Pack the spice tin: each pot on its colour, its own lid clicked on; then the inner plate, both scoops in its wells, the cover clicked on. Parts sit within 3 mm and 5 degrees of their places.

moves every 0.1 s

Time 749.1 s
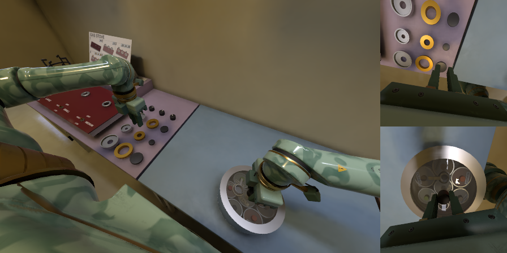C548 R552616282500600500475500403027e615545250 L449597341500600500588500452017e386540305

hold
hold
R499503500
R499499500
R498497500
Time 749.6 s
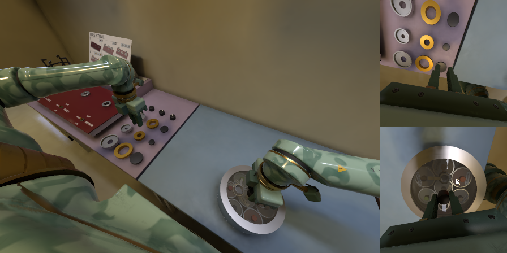C548 R552616282500600500475500403027e615545249 L449597341500600500588500452017e386540305

R498495500
R498494500
hold
hold
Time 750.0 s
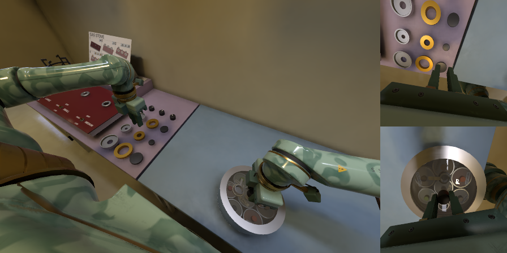C548 R551616282500600500475500403027e614545249 L449596341500600500588500452017e385540304

hold
R499496500
R500499500500499500533
hold
hold
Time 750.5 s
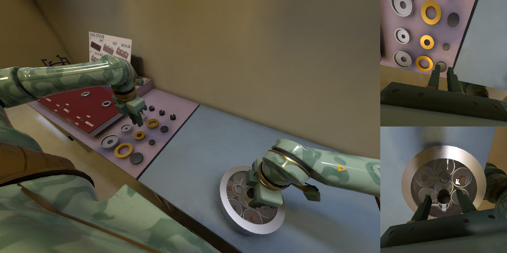C548 R552615282500600500475500403060e615545250 L449597341500600500588500452017e386540305

hold
hold
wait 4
R500501499
hold
